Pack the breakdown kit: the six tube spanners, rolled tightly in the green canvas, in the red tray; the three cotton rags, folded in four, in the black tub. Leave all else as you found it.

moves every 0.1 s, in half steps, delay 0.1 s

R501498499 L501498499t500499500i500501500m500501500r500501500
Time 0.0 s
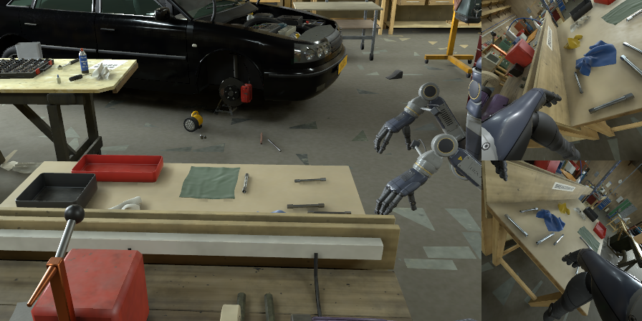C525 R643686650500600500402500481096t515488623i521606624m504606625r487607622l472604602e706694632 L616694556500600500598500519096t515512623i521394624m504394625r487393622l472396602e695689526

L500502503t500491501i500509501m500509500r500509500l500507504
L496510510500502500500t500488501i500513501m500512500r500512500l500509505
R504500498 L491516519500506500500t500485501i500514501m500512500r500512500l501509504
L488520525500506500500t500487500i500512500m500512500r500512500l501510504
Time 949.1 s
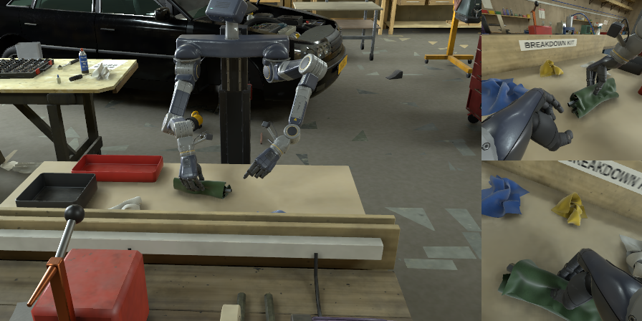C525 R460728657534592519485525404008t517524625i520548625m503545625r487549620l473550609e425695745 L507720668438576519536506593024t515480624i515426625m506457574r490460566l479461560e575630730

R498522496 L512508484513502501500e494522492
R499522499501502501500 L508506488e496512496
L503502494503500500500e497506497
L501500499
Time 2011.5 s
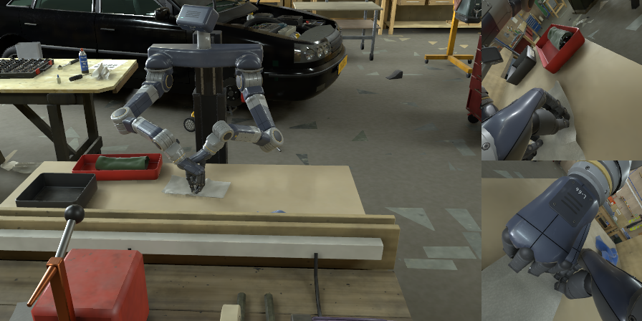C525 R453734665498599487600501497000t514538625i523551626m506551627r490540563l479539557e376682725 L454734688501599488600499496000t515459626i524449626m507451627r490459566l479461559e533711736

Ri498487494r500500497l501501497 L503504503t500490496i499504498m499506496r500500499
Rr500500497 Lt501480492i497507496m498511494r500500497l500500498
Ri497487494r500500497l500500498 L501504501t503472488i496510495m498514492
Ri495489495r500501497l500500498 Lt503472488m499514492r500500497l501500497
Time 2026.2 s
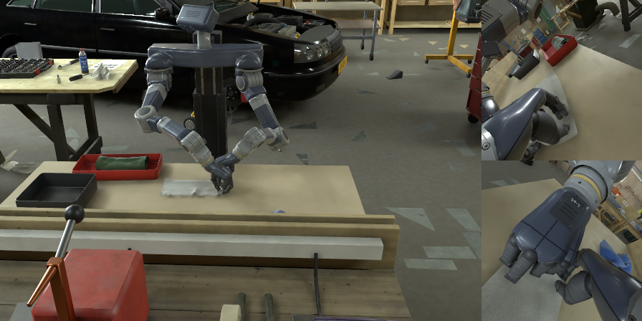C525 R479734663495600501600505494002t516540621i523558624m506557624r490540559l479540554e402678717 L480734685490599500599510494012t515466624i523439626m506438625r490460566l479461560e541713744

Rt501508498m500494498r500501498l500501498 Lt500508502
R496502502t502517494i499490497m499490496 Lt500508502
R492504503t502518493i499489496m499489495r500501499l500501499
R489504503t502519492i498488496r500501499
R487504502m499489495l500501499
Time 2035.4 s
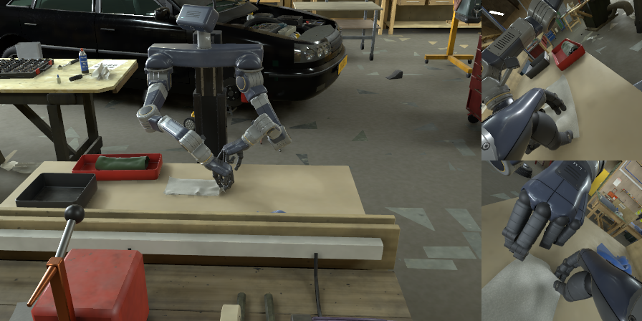C525 R482730663501600508600499494001t517539624i525555625m509555626r490543556l478542551e405676716 L487721688486599500599514503039t515480625i523426626m507426625r490460566l479461560e544713746

hold
hold
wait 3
L497500503500492500500t500496500i500502500m500501500
L496502502500484500500t500490498i500505499m500504499r500500498l500500499
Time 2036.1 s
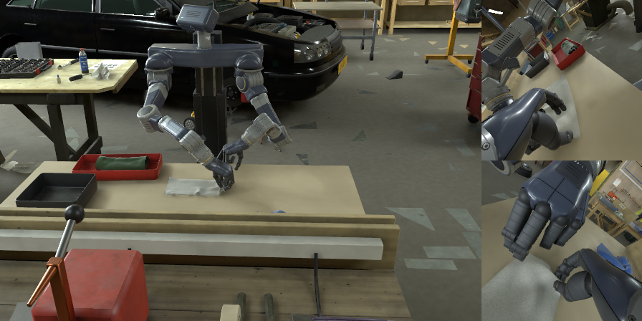C525 R482730663501600508600499494001t517539624i525555625m509555626r490543556l478542551e405676716 L488720688487599500599513504039t515480625i523426626m507426625r490460566l479461560e544713746

L497502503501478499500t500496499i500503499m500501499r499500500l501500500
L497504503500472497500t500501500i500501500m500501500l501500500
L496504502500470497500m500500501r500500501l500500501e498514523
L496504502500470497500
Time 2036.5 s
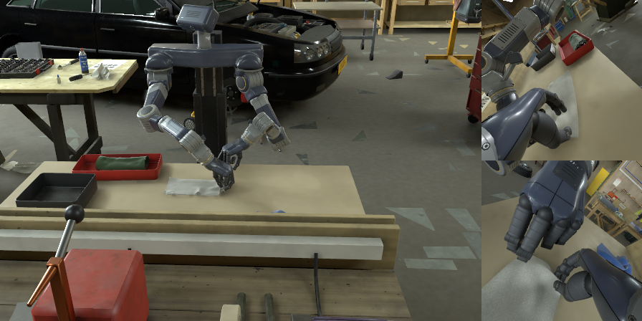C525 R482730663501600508600499494001t517539624i525555625m509555626r490543556l478542551e405677716 L487722688488599498597512522032t515476624i523429625m507428625r490460566l479461560e542716751

L497504503501470499500
L497504503501472499500
L496504502500472497500
L496506502501470496500
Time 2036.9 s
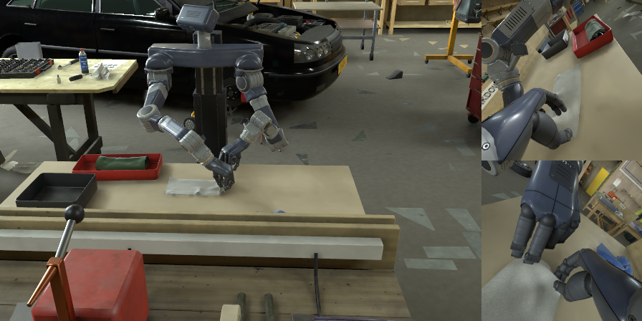C525 R482730663501600508600499494001t517539624i525555625m509555626r490543556l478542551e405677716 L487723688490599496590511543033t515477624i523429626m507428625r490460566l479461560e540720756

L496506502500470497500
L496504502500470497500
L497504503501470499500
L497506503501472499500
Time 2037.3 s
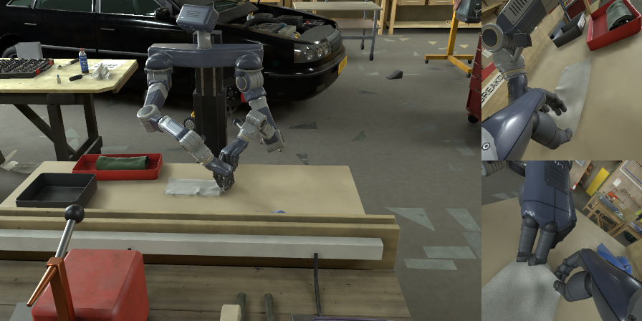C525 R482730663501600508600499494001t517539624i525555625m509555626r490543556l478542551e405676716 L486724688493600495578508562033t515477624i523429626m507428625r490460566l479461560e536723760

L496512502500480497500
L494520500500486497500
L497524500501488499500
L497524500501488499500
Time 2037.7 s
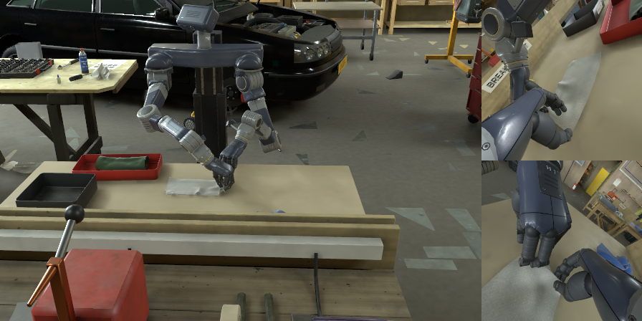C525 R482730663501600508600499494001t517539624i525555625m509555626r490543556l478542551e405676716 L486728687495600495568507573033t515477624i523429626m507428625r490460566l479461560e533725763

L497522500501490499500
L497520500501492499500
L497516500500492500500
L499510501
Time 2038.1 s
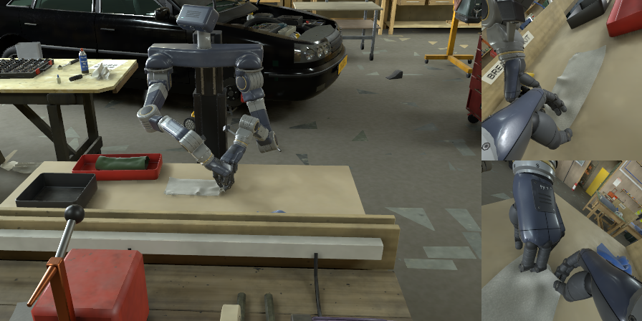C525 R482730663501600508600499494001t517539624i525555625m509555626r490543556l478542551e405677716 L486733687496600496562506578033t515477624i523429626m507428625r490460566l479461560e530727767

hold
hold
hold
L499500501
L499502501
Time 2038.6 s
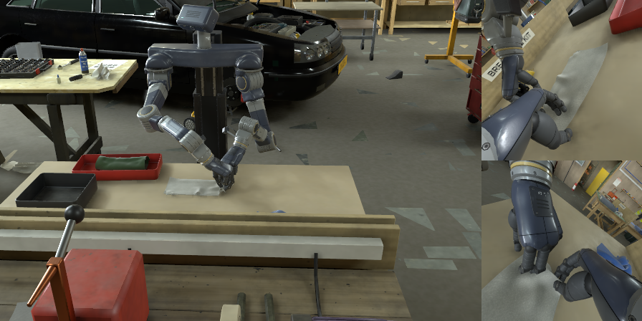C525 R482730663501600508600499494001t517539624i525555625m509555626r490543556l478542551e405677716 L486734687496600496561506579033t515477624i523429626m507428625r490460566l479461560e530727767

L499504501
hold
L499504501
Lt500501500
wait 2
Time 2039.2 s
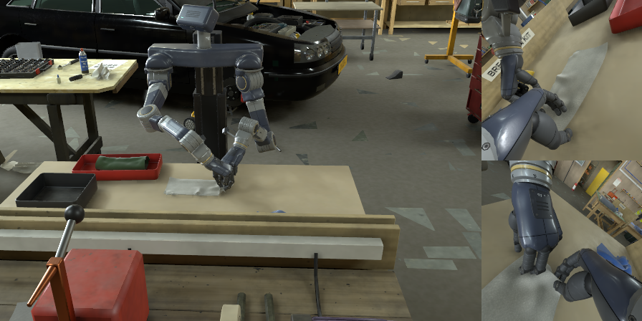C525 R482730663501600508600499494001t517539624i525555625m509555626r490543556l478542551e406676716 L485734687496600496561506579034t515477624i523429626m507428625r490460566l479461560e529727768

Lt500496500i500505500m500505500
hold
Li500506500m500505500
Lt500495500i500506500m500505500
L499502501i500506500m500505500
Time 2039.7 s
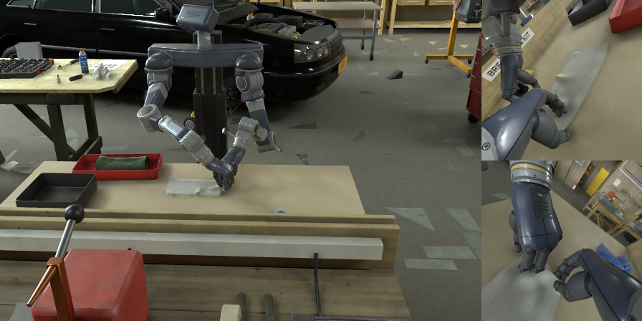C525 R482730663501600508600499494001t517539624i525555625m509555626r490543556l478542551e406677716 L486734687496600496561506579026t515476624i523435626m506433626r490460566l479461560e530727767

Lt500495500i500506500m500506500
Lt500495500i500506500m500506500
Lt500495500i500506500m500506500
Lt500495500i500506500m500506500
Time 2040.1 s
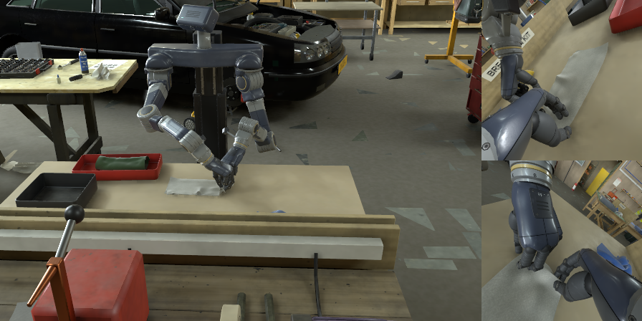C525 R482730663501600508600499494001t517539624i525555625m509555626r490543556l478542551e406677716 L486734687496600496561506579015t515471625i524442626m507439626r490460566l479461560e529727767

Lt500495500i500506500m500507499
Lt500495500i500507499m500507499
Lt500495500i500507498m500501499
Lt499494500
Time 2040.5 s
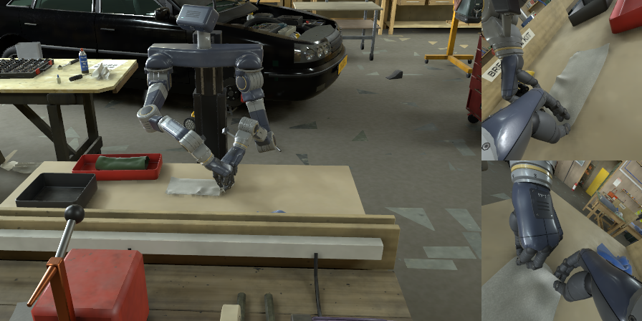C525 R482730663501600508600499494001t518539624i525556626m509555625r490543556l478542551e405677716 L485734686496600495561506579003t516465625i524450626m507444626r490460566l479461560e529727768

Lt499494500
L499504504t500493499
Lt500492499
L499504501t500492499
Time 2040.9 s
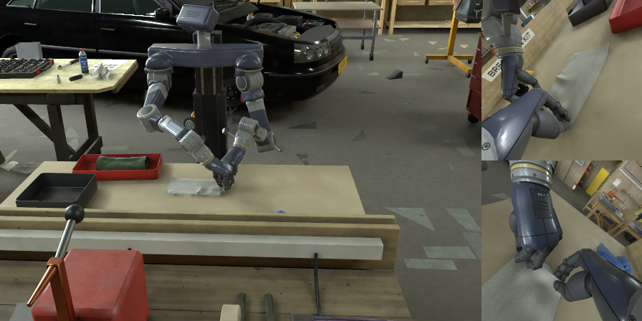C525 R482730663501600508600499494001t518539624i525555625m509555625r490543556l478542551e405677716 L486734687496600495561506579000t515461625i524452625m507442626r490460566l479461560e529727768

L499502501
Lt501493498i499501500m499504499l500500499
Lt502484494i497506498m499509497r500500498l500500498
Lt503476489i496511495m499513494r500500497l501500497
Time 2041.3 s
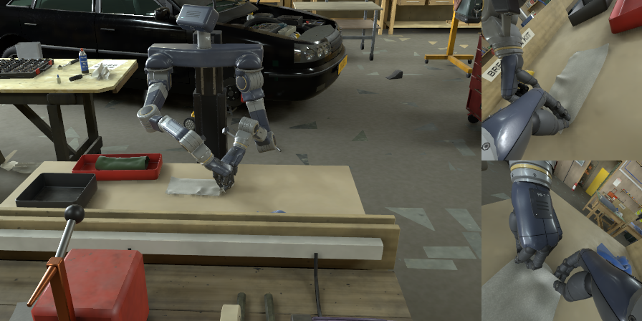C525 R482730663501600508600499494001t518539624i525555625m509555625r490543556l478542551e406677716 L485734687496600495561506579000t515458625i525450626m506443626r490460566l478461560e529727768

Lt503474487i495514494m499513493r500500497
Lt504477489m499508495r500500497l501499497
L500502503r500500497
Li500515494r500500497l500500498
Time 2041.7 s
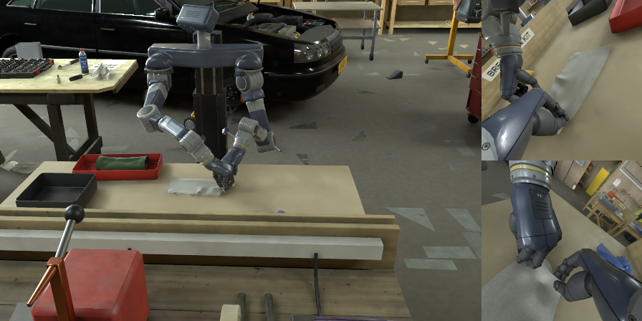C525 R482730663501600508600499494001t518539624i525555625m509555626r490543556l478542551e405676716 L485734687496600496561506579000t511453623i518450625m505446624r490460562l479460556e529727768

Lr500500497l500500498
Ll500500498
Lr500499497l500499498
Ll500499498
Ll500499498
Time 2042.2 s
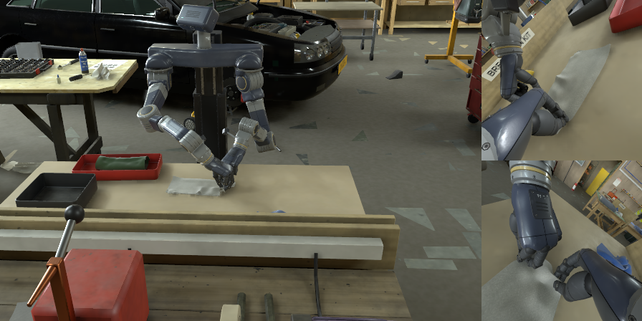C525 R482730663501600508600499494001t518539624i525555625m509555626r490543556l478542551e406676716 L486735687496600495561506579000t511453623i519452625m505446624r490460558l479460553e529727768

L497502503r499499499
Ll500499499
Lr500499499
Lr500498499
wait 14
L499500501
L499496501
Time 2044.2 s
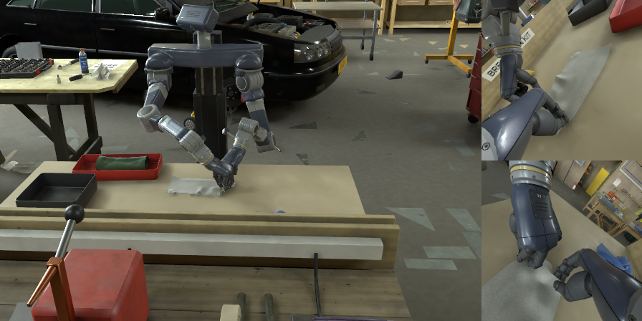C525 R482730663501600508600499494001t518539624i525555625m509555626r490543556l478542551e406677716 L486735687496600495561506579000t511453623i519452625m505446624r490457556l478458551e529727768

L497492503
L497488503
L499486501
L499488501
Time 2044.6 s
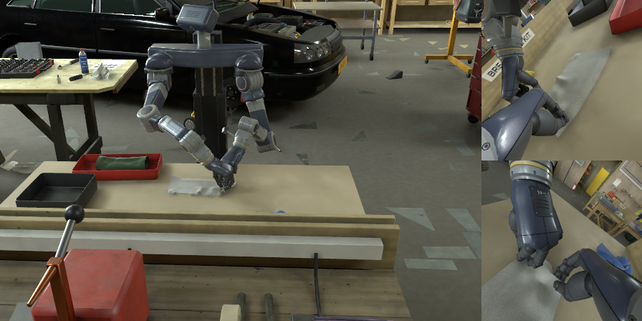C525 R482730663501600508600499494001t518539624i525555625m509555626r490543556l478542551e405677716 L485733687496600496561506579000t511453623i520452625m505446624r490457556l478458551e530727766

L499490501
L499490501i500511494
L499492501
L499494501t505482491i501509496m500508496r500499499l500500499
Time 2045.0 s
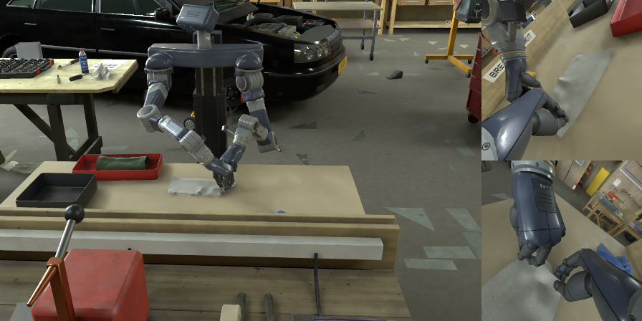C525 R482730663501600508600499494001t518539624i525555625m509555626r490543556l478542551e405676716 L485731687496600496561506579000t512452623i520451625m505446624r490457556l478458551e531726765

Lt504492496i503505499m501504499r500499498l500499498
Lt502501499i503500500m501499500
Lt501503500i501500500m501498501r500500501l501500501
Lr500501503l501502503
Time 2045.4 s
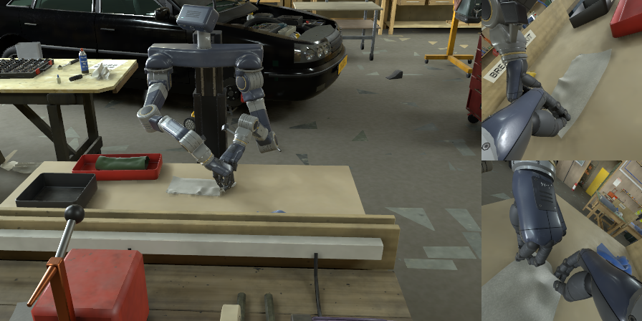C525 R482730663501600508600499494001t518539624i525555625m509555626r490543556l478542551e405677716 L485730687496600496561506579000t514453622i525450625m505445624r490456555l478457549e531726765

Lt500501500m500499501r500502504l501502504
Lr500502503
Lr500501502l500501502
Lm500501500r500500502
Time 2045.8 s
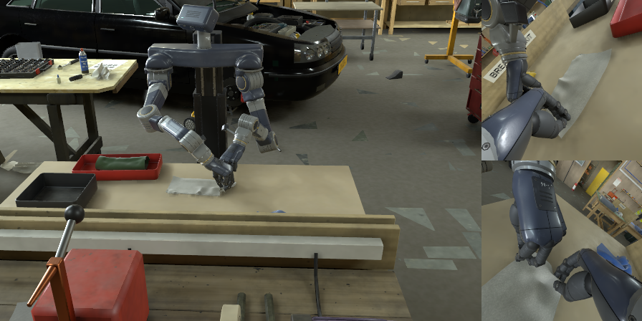C525 R482730663501600508600499494001t518539624i525555625m509555626r490543556l478542551e405677716 L485730687496600496561506579000t513454622i525451625m505444625r490458560l478460554e531726765

Ll500500501
Lr500500501
L500498503i501499500l501500501
R497496503498500496500 L503494503497502503500t501505501i501495501m500497500r500501501l501500501
R497494503498500490500 L507490504492508506500t500516501i502487502m500490500r500500502l501501503
R497492503497500486500 L510488504488512510500t500521501i501482501m500486500r500500502l500502503
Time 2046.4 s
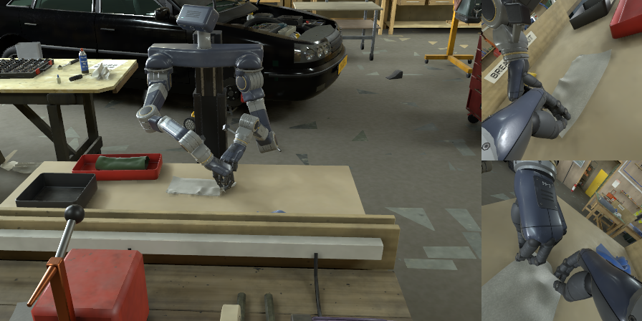C525 R482730663504600507600496494001t518539624i525555625m509555626r490543556l478542551e404678717 L486730687494600493563509577001t514460623i526445626m505441625r490459561l479460556e531726766

R497490503495500482500 L513486504485514513500t500517500i500485500r500500502l500501503
R497490506496500480500 L516484504484514515500t501509500i499491499r500500502
R497490503496502480500 L516484504485514513500i498496499r500500502
R497490503496502480500 L514486502485516513500t501501501m501500500r500500502l500500501
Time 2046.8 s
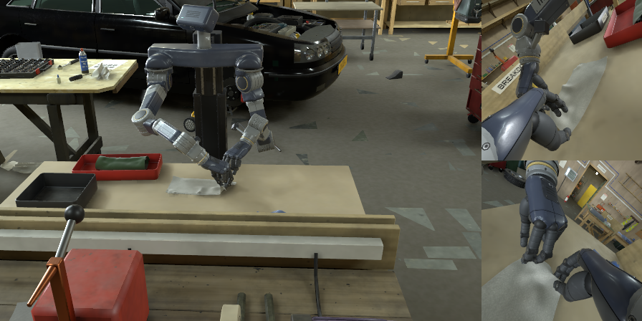C525 R482728663518598504598482494001t518539624i525555625m509555626r490543556l478542551e398683719 L489726687482597483569525568030t514476623i525430626m505430625r490459564l479461559e528728772

R497490503496500480500 L513490501486516515500i499500500
R497492503496500480500 L513494498486516515500t500499501i499501500r500501501
R497492503496500480500 L510496495488516516500
R496490504498500479500t501524490 L508498494489516517500t500499500
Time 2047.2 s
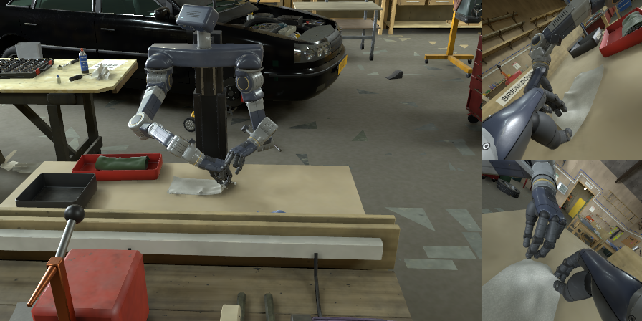C525 R482726663533595501594468494001t517539624i525555625m509555626r490543556l478542551e394688722 L491725686469592476573539556030t515476624i524431626m506431625r490460566l478461559e527729775

R496492504498500479500 L508500494491516516500
R497492503496502480500 L507502493491516516500
R499492504496502480500e491520513 L505504491489516517500
R496492504496500480500m496486493 L505506488489516517500
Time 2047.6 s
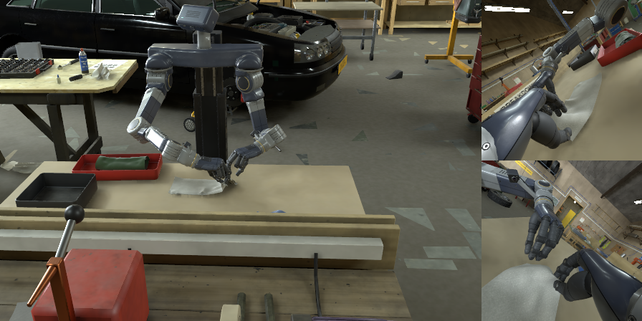C525 R482724663547588499588453494001t517539624i525555625m509555626r490543556l478542551e392694725 L492725684454585474573553543029t515475624i524431626m506431625r490460566l478461559e529728774

R496492504498500482500i496486495 L505506488491516516500
R499492504498500482500 L505504488491516516500
R499494504496500483500 L505504491492514514500
R497494503498500487500 L503504494493510510500
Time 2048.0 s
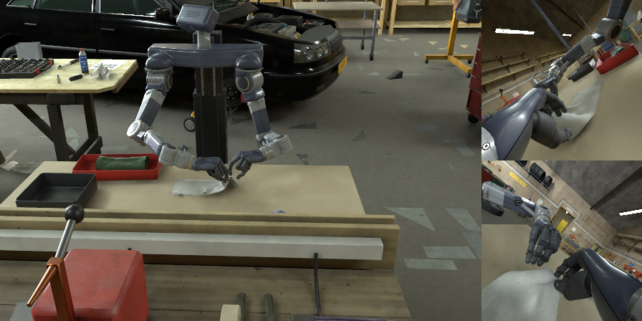C525 R482722664558581497581442495000t517541624i525554626m504549623r490543556l478542551e391698728 L493726681441577475571564531029t515475624i524431626m506431625r490460566l478461559e532727770

R497496503500500492500 L500502497496506507500
Ri496486494 L500500500
hold
hold
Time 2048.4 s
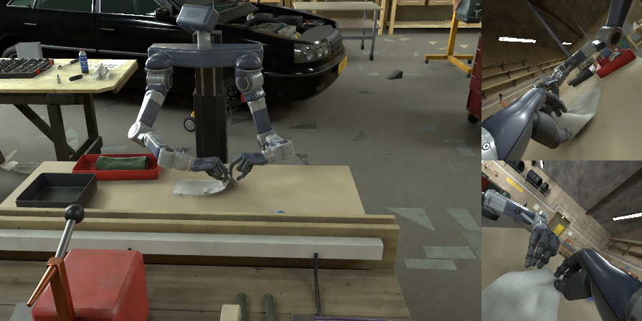C525 R482722664561579497579439496000t517541624i525554626m504548623r490543556l478542551e391700729 L493726680438575475569567528029t515475624i524431626m506431625r490460566l478461559e533726769

hold
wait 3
L499500499499506501500
L501500496499514501500
L503502494499520501500
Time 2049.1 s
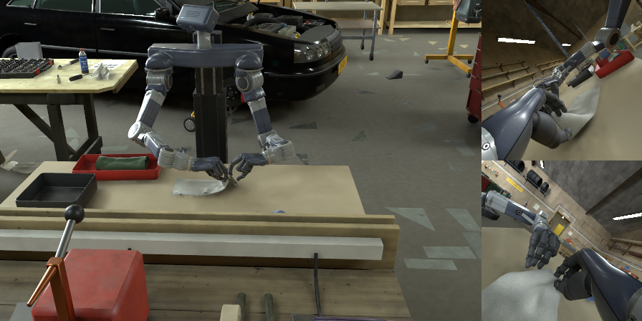C525 R482722664561579497579439496000t517541624i525554626m504548623r490543556l478542551e391700729 L493726680437574478570567524029t515475624i524431626m506431625r490460566l478461559e535725767

L504502493499522501500
L505502491500524503500
L504500490500524503500
L502500491499524501500
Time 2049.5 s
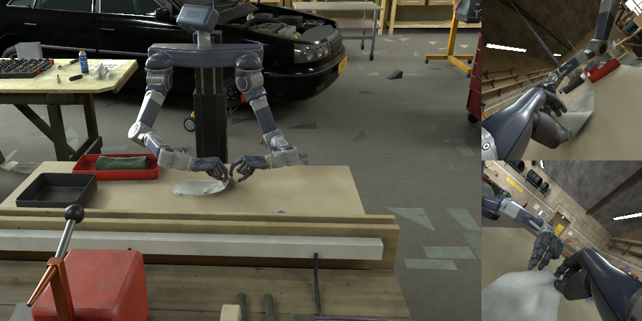C525 R482722664561579497579439496000t517541624i525554626m504548623r490543556l478542551e391700729 L494727678432573490572569511029t515475624i524431626m506431625r490460566l478461559e540720757

L504502493499524501500e524466451
L504502493500524503500
L502502491500522503500
L502502491499522501500
